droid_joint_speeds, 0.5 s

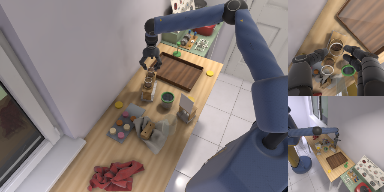R joints 112 22 -127 81 -65 24 -95, 909 -173 206, -1 1 -100, -46 -89 0, 45, tips 0 -35 177, 15 33 178, -15 33 178. Torso joints 789. Base. Camera 27 481 1294, 51 -34 -79, -56 -83 0

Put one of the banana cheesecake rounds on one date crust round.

[0.03, -0.12, 0.12, 0.15, -0.05, -0.03, 0.13, 0.68, 0.000, 0.000, 0.000, 0.000, 0.000, 0.000, 0.000, 0.000, 0.000, 0.000, 0.000, 0.000, 0.000]
